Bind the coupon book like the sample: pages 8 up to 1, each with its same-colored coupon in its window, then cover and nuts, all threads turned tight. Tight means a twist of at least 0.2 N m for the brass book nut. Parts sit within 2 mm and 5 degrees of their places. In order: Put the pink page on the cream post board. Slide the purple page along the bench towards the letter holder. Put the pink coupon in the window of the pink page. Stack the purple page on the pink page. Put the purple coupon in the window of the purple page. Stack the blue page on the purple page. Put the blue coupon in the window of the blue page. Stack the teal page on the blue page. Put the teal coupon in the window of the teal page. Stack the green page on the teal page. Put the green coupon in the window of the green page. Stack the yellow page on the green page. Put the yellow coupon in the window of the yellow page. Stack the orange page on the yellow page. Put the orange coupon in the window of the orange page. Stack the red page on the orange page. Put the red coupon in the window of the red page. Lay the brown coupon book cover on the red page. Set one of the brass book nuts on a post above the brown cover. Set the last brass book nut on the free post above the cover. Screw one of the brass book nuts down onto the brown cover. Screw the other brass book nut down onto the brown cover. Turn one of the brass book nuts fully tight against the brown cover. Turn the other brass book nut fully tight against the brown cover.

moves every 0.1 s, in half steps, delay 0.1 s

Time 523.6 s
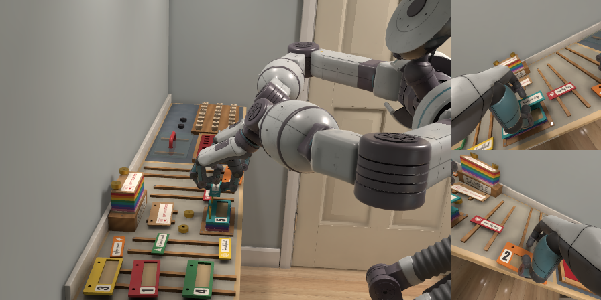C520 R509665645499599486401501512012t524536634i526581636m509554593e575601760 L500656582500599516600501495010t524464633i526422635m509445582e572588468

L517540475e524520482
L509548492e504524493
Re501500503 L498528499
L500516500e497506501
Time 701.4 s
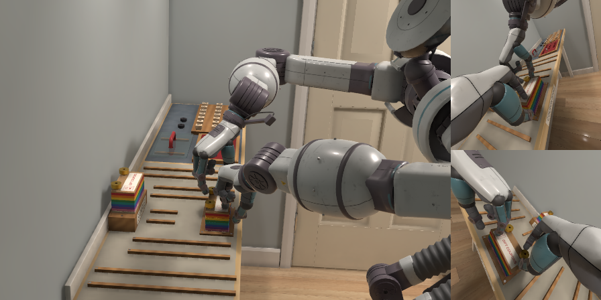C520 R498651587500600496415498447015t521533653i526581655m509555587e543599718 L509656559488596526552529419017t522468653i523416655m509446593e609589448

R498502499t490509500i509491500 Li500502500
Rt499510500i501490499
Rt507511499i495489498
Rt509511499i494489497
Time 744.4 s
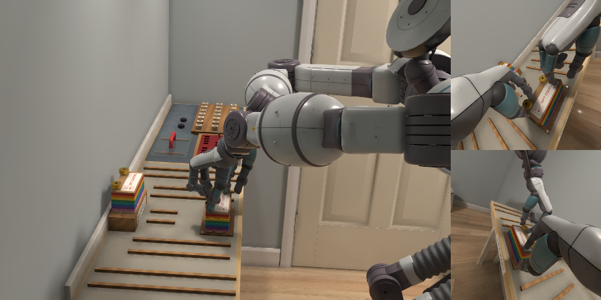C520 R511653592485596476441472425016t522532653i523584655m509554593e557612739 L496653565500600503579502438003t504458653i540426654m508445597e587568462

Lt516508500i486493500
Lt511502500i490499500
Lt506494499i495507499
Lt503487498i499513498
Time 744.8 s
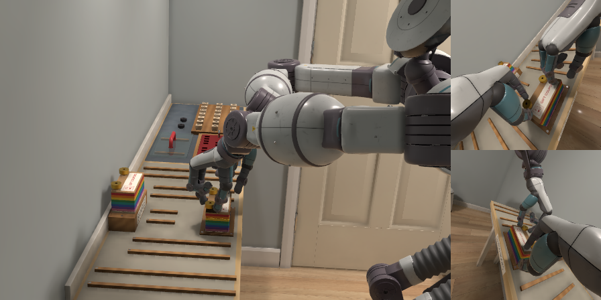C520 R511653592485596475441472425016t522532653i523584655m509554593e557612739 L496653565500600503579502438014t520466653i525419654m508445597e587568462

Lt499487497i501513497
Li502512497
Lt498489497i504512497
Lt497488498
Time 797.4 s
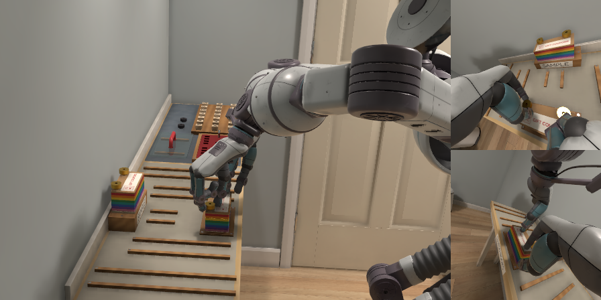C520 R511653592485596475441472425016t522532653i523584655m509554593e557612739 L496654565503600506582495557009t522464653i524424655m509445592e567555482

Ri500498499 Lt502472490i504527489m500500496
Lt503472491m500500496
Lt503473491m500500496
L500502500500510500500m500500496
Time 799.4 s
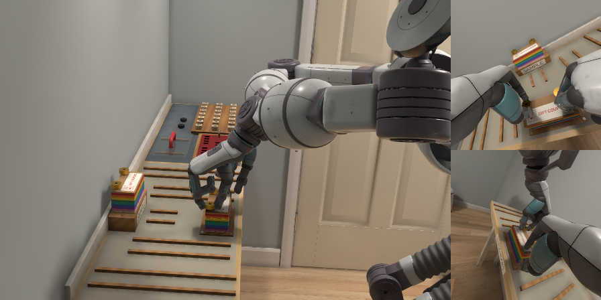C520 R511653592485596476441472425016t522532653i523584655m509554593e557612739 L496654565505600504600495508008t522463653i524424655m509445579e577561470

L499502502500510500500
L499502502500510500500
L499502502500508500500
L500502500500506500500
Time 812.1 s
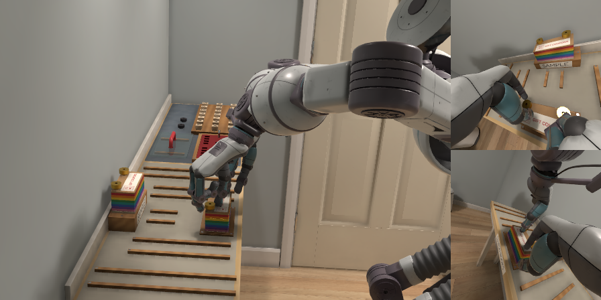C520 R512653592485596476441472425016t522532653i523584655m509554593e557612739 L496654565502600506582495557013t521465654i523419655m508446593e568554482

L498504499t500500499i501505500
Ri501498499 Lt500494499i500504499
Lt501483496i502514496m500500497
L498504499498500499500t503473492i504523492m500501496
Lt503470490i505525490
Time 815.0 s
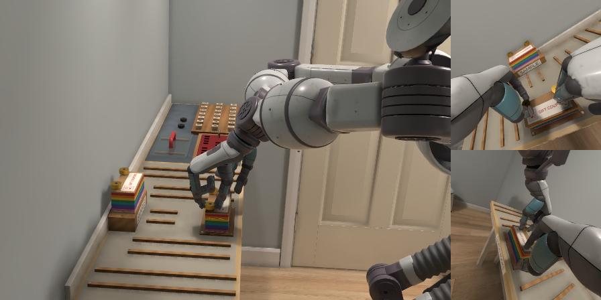C520 R512653592485596475441472425016t522532653i523584655m509554593e557612739 L496654565505600503600495499007t524462653i526424655m509445579e579560470

L497504501501526498500
L498502499500528500500
L498502499500528500500
L497504501500528500500
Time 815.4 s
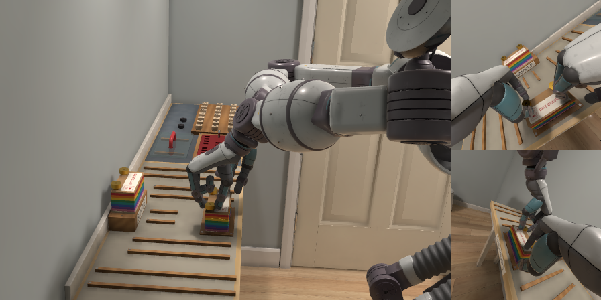C520 R512653592485596475441472425016t522532653i523584655m509554593e557612739 L496654565506600502598495480007t524462653i526424655m509445579e581561467

L497504501502528501500
L497504501503530499500e509514489
L497504501501530498500
L497504501500528500500
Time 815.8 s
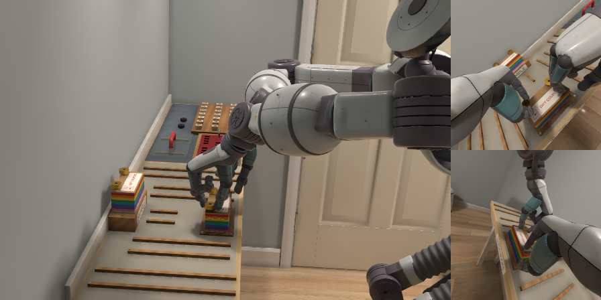C520 R512653592485596476441472425016t522532653i523584655m509554593e557612739 L496654565506600501591495460007t524462653i526424654m509445579e583563466

L499502502500526500500
L497502501501518498500
hold
hold
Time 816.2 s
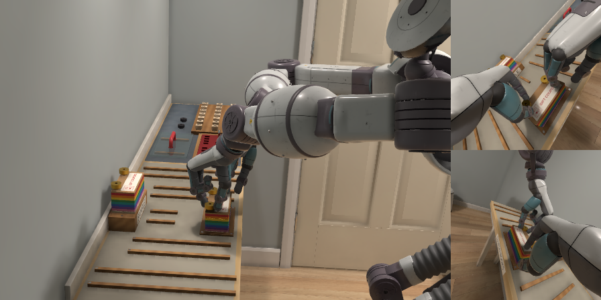C520 R511653592485596476441472425016t522532653i523584655m509554593e557612739 L496654565507600501586495448007t524462653i526424654m509445579e583564465

hold
Lt501485496i501513496
L500504500499500502500t501500500i500501500
Lt500501500i500499500
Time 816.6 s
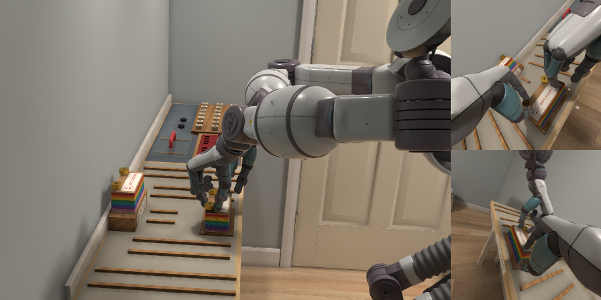C520 R512653592485596476441472425016t522532653i523584655m509554593e557612739 L496654565506600501585495448008t524462654i526424655m509445579e583564465

Ri500498499
L497504501t499501500i500500499
L498504499498498499500t500499500i500501500
L498504499500488500500t500503500i500497500
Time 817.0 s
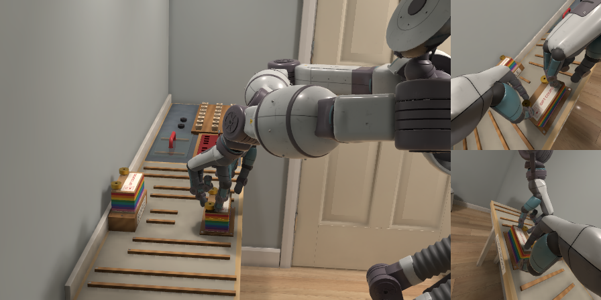C520 R511653592485596476441472425016t522532653i523584654m509554593e557612739 L496654565506600500586495448010t525464654i526422654m509445579e583564465

L498504499500472500500t498506499i498494500m500501505
Ri500497500 L498504499500454500500t497506499i497493500m500500507e492494507
L500504500500440500500i498497500m499499509
L500502500500430500500t498503500i499500500m499500508
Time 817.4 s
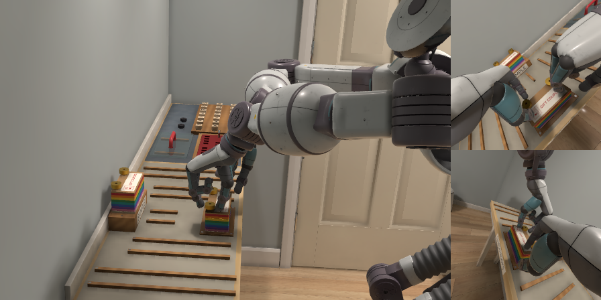C520 R511653592485596476441472425016t522532653i523584654m509554593e557612739 L496654565507600502596494472017t522468653i524416655m509446584e583563466

L500502500499424502500t499502500m500500507
L500502500499424502500i499500500m500501504e457478542
L498502499499428502500t500499500m500500502
Ri500497500 L498502499497438501500t500499501m500500501
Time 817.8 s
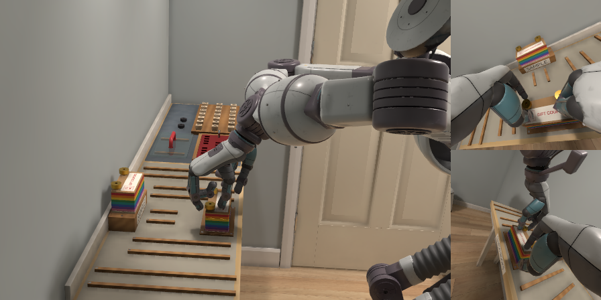C520 R511653592485596476441472425016t522532653i523584654m509554593e557612739 L496654565504600506595494531019t520471653i523416655m509446592e574557475

L500502500497452501500t501498501
L500502500497466501500t502498501
L500502500498478499500t502498500
Lt503498500
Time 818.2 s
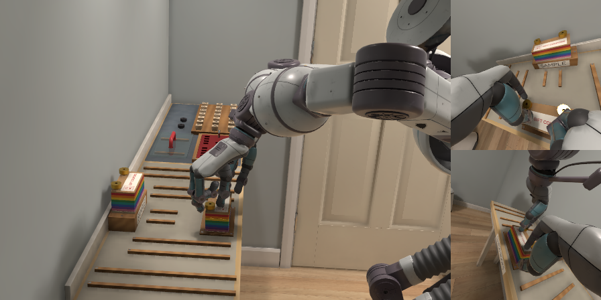C520 R512653592485596476441472425016t522532653i523584655m509554593e557612739 L496654565503600506583494556018t520469653i523416655m509446593e568554481

L497504501499496502500t502498500
Ri500498500 Lt502498500
Lt502498500
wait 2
L497502501t502498500
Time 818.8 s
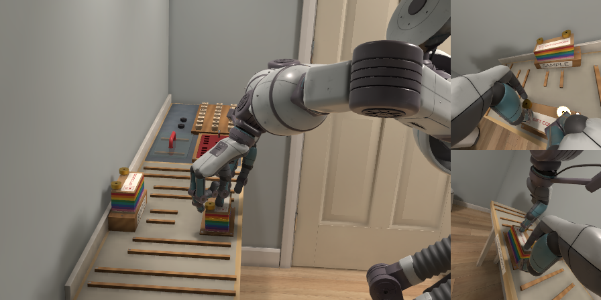C520 R512653592485596476441472425016t522532653i523584655m509554593e557612739 L496654565502600506582495557017t521468653i523416655m509446593e568554482

Lt501497500i500501500
L499502502498500499500t500494500i500504500
hold
Lt500494500i501505500
Lt500494499i501505500
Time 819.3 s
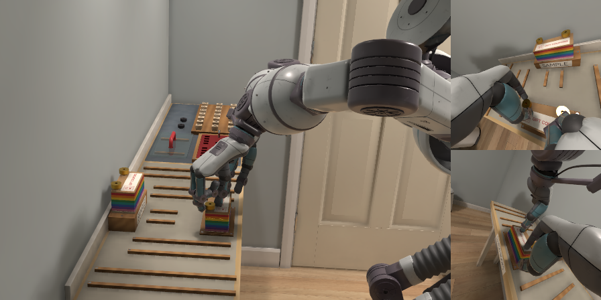C520 R512653592485596475441472425016t522532653i523584655m509554593e557612739 L496654565502600506582495557011t521464654i523419655m509446593e567554483

Lt500498499i500501500
Lt500489497i501510497m500500499
Lt502479493i503520493m500501496
Lt503471490i505527490
Lm500500496
Ri500498499 Lm500500496
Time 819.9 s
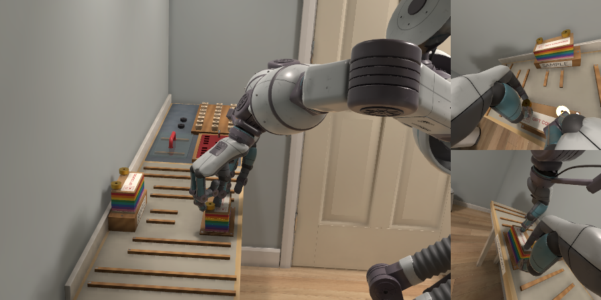C520 R511653592485596475441472425016t522532653i523584655m509554593e557612739 L496654565502600506582495557007t522461653i524421654m509446590e567554483

L498502499500502500500m500500496
L496502500500512500500m500500496
L496502500500524500500
L497502501502528501500m500500496e521516473
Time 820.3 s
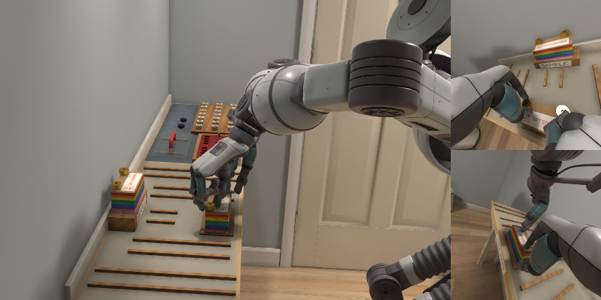C520 R511653592485596475441472425017t522532653i523584655m509554593e557612739 L496654565503600505584495554007t522461653i525422654m509446585e568554482

L498502499502528501500
Ri500497500 L498502499500522500500m500500496
L497502501500514500500
L497502501500510500500m500499498
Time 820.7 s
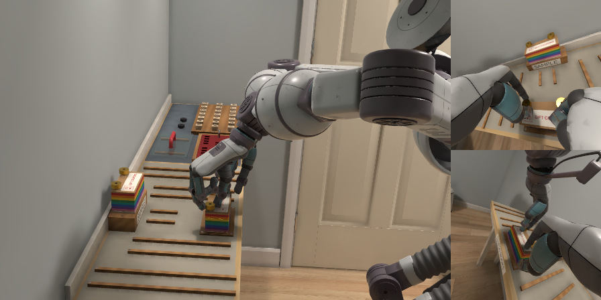C520 R512653592485596476441472425017t522532653i523584655m509554593e557612739 L496654565503600505593495537007t523461653i525423654m509446580e572556477

L497502498500510500500
L498502496500510500500
Ri500496499 L498502496500510500500
L498502499501516498500
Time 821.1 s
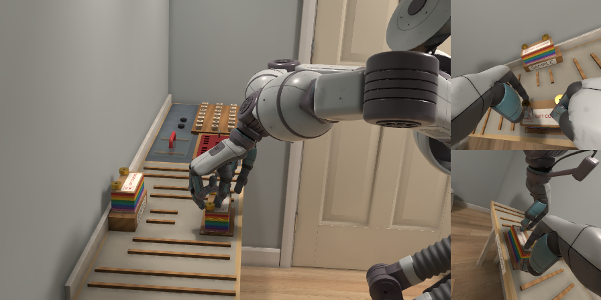C520 R512653592485596476441472425017t522532653i523584655m509554593e557612739 L496654565504600504595495530007t523461653i525423654m509445579e573557476

L498502499501524498500
L497502498502528501500
L497502498502528501500
L497502498500528500500
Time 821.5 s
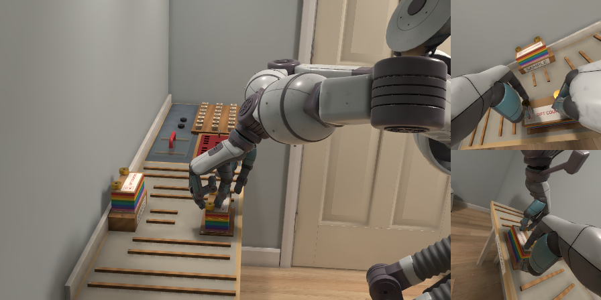C520 R511653592485596476441472425016t522532653i523584655m509554593e557612739 L496654565505600504599495513007t524461653i525423654m509445579e577559472

L497502498500526500500
L498502499500518500500
hold
Ri500496500
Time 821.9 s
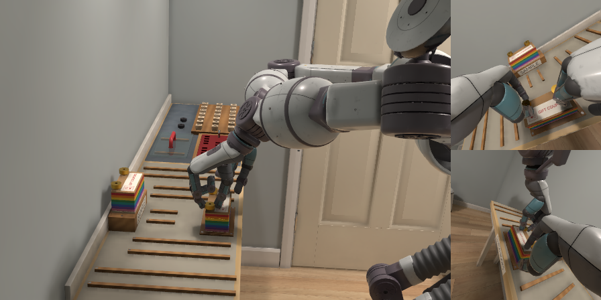C520 R511653592485596476441472425016t522532653i523584654m509554593e557612739 L496654565505600503600495498007t525461653i525423654m509445579e579560470

R498502499500500500500
hold
hold
Ri500498500
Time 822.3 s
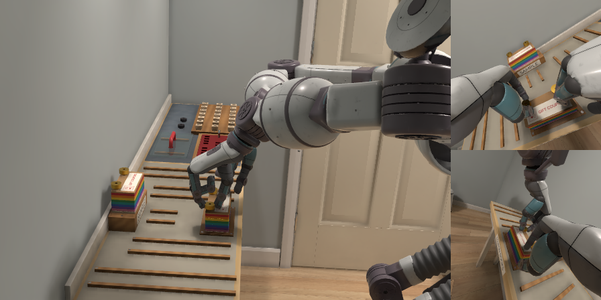C520 R511653592485596475441471425016t522532653i523582655m509554593e557613739 L496654565505600503600495498007t525461653i525423654m509445579e579560470

Lt498472490m500499500
hold
hold
Ri500499499 L498500499500510500500
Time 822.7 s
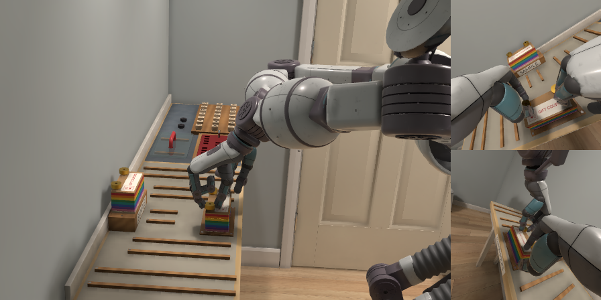C520 R511653592485596475441471425016t522532653i523582655m509554593e557613739 L496654565505600503600495498007t525461653i525423654m509445579e579560470

L497500501500522500500
Ri500500499 L497500501500528500500
R500502500 L499500502500530500500
L497502501500530500500
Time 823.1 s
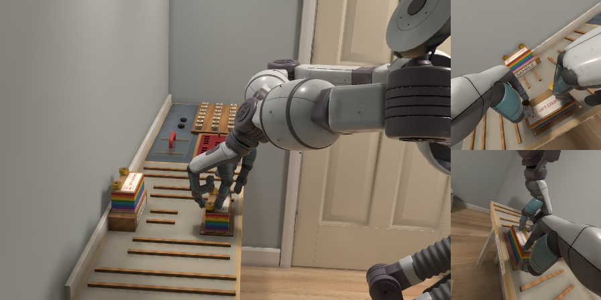C520 R511653592485596475441471425016t522532653i523582654m509554593e557613739 L496654565505600502599495485007t525461653i525423654m509444579e581560468

L498502499501528498500
Ri500500501 L498502499501528498500
L497500501500530500500
L497500501500530500500t497473490
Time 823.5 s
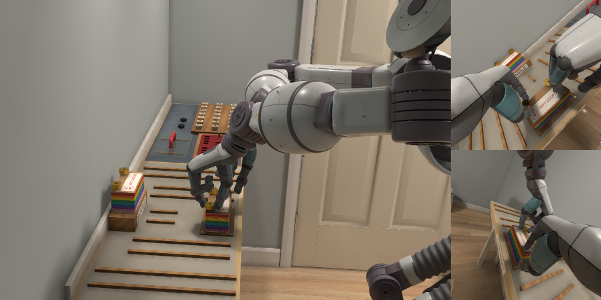C520 R511653592485596475441471425016t522532653i523583655m509554593e557612739 L496654565506600501593495462007t525461653i525423654m509444579e583561466

Ri500501500 L497500501500528500500
L497500501503518499500
hold
Ri500501500 L498502499500502500500
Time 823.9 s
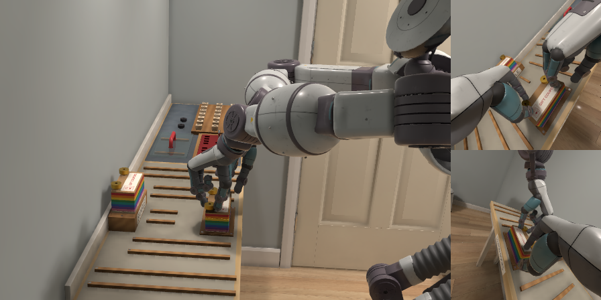C520 R511653592485596475441471425016t522532653i523583655m509554593e557612739 L496654565506600500586495449007t524461653i525423654m509444579e583562466

Ri500502500
L497500501
Lt498478493i502519493
R498504499 Lt500492498i501507498
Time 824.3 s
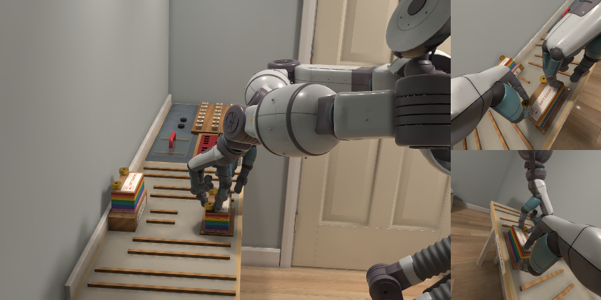C520 R511653592485596475441471425016t522532653i523584655m509554593e557612739 L496654565506600500585495448007t523461653i525423654m509444579e583562466

R498508499i499501500 Lt501500500i501500500
L498502499t501500500i501499500
Lt500500499i500499500
Ri499501501 Lt499500500i499499500
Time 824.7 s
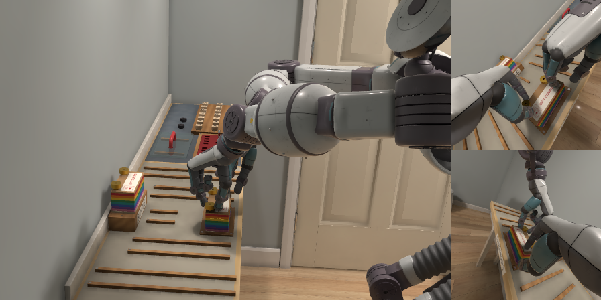C520 R511653592485596475441471425016t522532653i523584654m509554593e557613739 L496654565506600500585495448010t524463654i525422654m509444579e583562466

L497502501500498500500
L497500501500488500500t499503500i499496500
L498502499500474500500i500497500
L499502497500456500500i501499500e493494508
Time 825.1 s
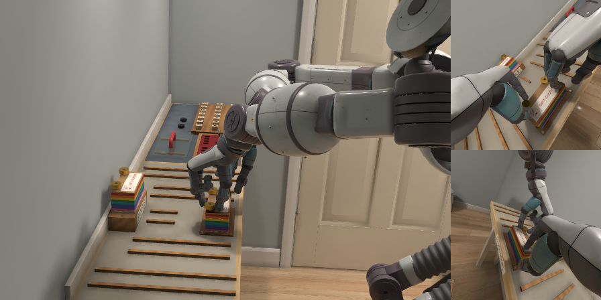C520 R511653592485596475441471425016t522532653i523583655m509554593e557613739 L496654565506600500588495454013t523465654i524419654m509444579e583562466

L499502497500442500500i500501500m500500501
L498502499499432502500i500501500
Ri499502500 L500502500499426502500e463480536
L500502500498424499500t501500500
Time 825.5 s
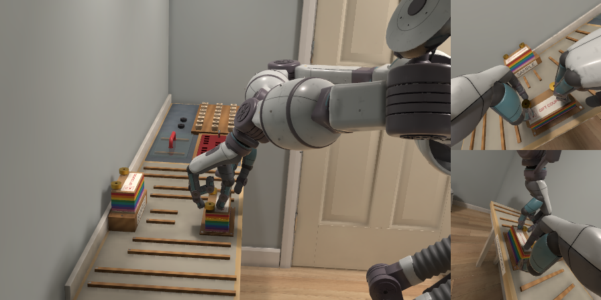C520 R511653592485596475441471425016t522532653i523583655m509554593e557613739 L496654565505600503600495496015t523467653i524419654m509444580e580559469

L499502497498426499500t501501500m500501501
L501502498497436501500t500501500i500499500m500501503
L500502500497450501500t499501500i499498500m500501507
L500502500498466499500m500500507e473490531
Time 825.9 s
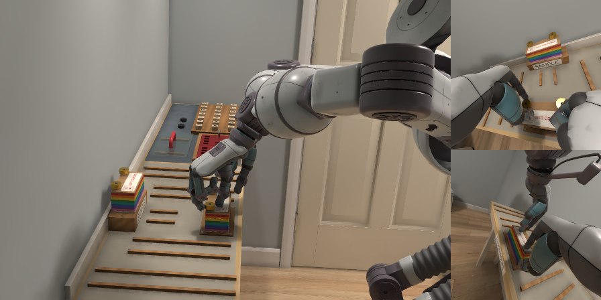C520 R511653592485596475441471425016t522532653i523584655m509554593e557613739 L496654565503600506589495545015t523467653i524419654m509445582e572554478

L500502500498480499500
L499502497498490499500m500500503
hold
L500502500
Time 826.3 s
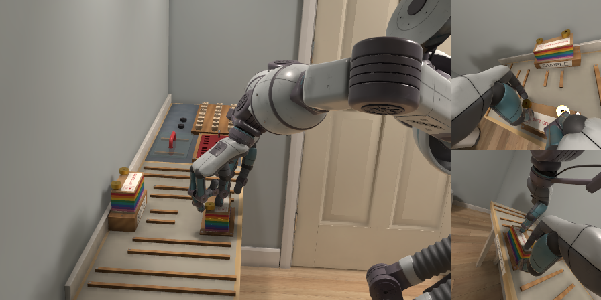C520 R511653592485596475441471425016t522532653i523584655m509554593e557613739 L496654565502600506582495557016t522468653i523417654m509446588e568553483

L500502500500500500500t499500500
hold
Ri500501500
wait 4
L498502499
L497504498t499499500m500500504
Lt499495500i500503500
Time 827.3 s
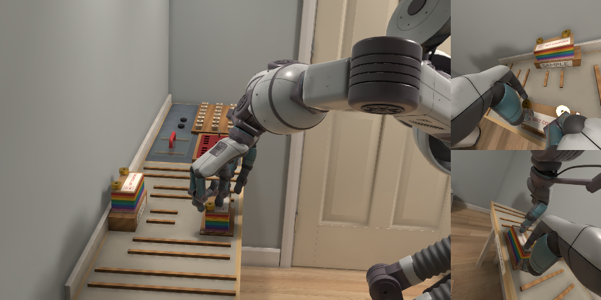C520 R511653592485596475441471425017t522532653i523584655m509554593e557613739 L496654565502600506582495557016t522468653i523417654m509446589e568553483

hold
hold
Ri499500500 Lt500494500i500503501
Lt500494500i500503501
Lt500493499i500499500
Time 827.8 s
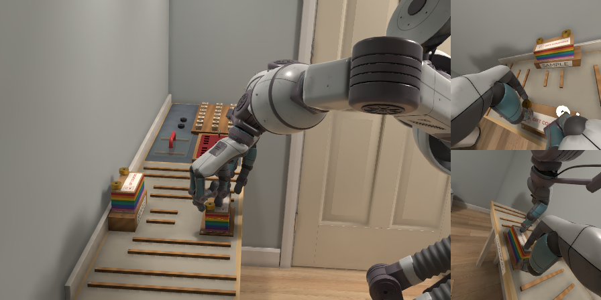C520 R511653592485596475441471425017t522532653i523584655m509554593e557613739 L496654565503600506582494557012t522465654i523420655m509446592e568553483

Lt500495499i500499499
Lt501487497i502513497m500500499
Ri500499500 Lt502477493i504523493m500500496
Lt503469489i505530489
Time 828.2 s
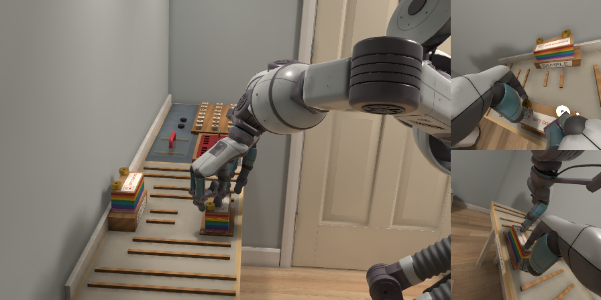C520 R511653592485596475441471425017t522532653i523584655m509554593e557613739 L496654565503600506582494557009t522463654i524422655m509446591e568553483

L498504499497502501500m500500496
Ri500499501 L498504499497512501500i504528490m500500496
L498502499500522500500m500500496
L499502497502526501500m500500496
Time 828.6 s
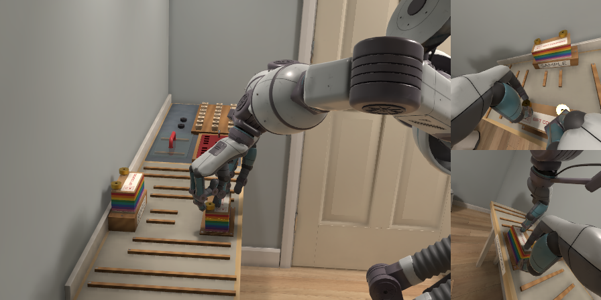C520 R511653592485596475441471425016t522532653i523584655m509554593e557613739 L496654565503600505585495552008t523462654i524422655m509446587e568553483

L499502497500528500500
L498502499500522500500t501471489m500500496
Ri500500499 L498502499500514500500
L499502497500510500500m500500496
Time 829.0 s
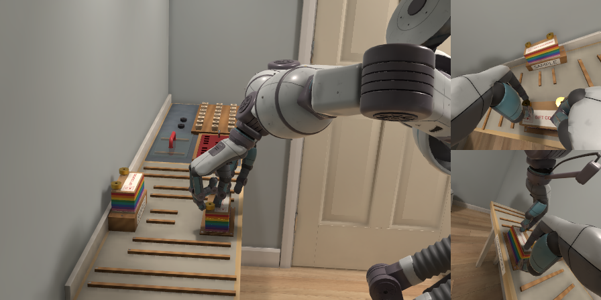C520 R511653592485596475441471425016t522532653i523584656m509554593e557613739 L496654565504600505593495537007t524462653i524423655m509446582e572554478

L498502496500510500500
L498502496500510500500t500472490m500499498
L498502496500510500500
L499502497500516500500
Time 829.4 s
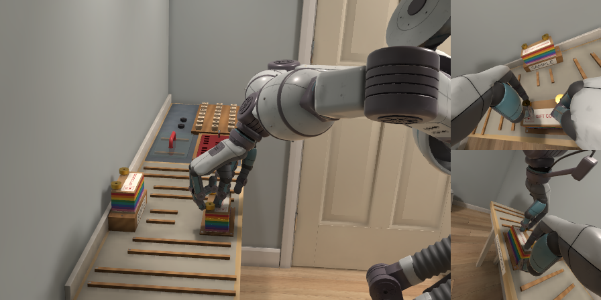C520 R511653592485596475441471425016t522532653i523584655m509554593e557613739 L496654565504600504595495530007t524462653i524423655m509445579e573555477

L499502497500524500500
L497502498500520500500e514516480
R500506500 L498502496500514500500
L498502499500512500500
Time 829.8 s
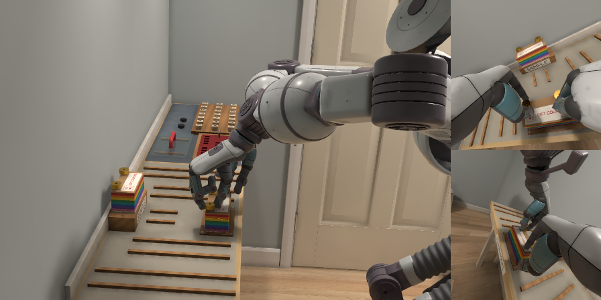C520 R511653592485596475441471425016t522532653i523584655m509554593e557613739 L496654565504600504598495518008t525462653i524424655m509445579e576557474

L498502499500510500500t498471490i505527489
L498502496501510498500
L498502496501512498500
Ri500498500 L498502499500518500500
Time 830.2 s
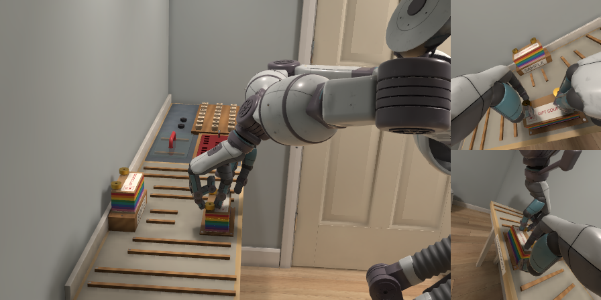C520 R511653592485596475441471425017t522532653i523584655m509554593e557613739 L496654565505600504599495509007t525462654i526424655m509445579e578558472

L498502499500522500500
L498502499500516500500
hold
Ri500498500
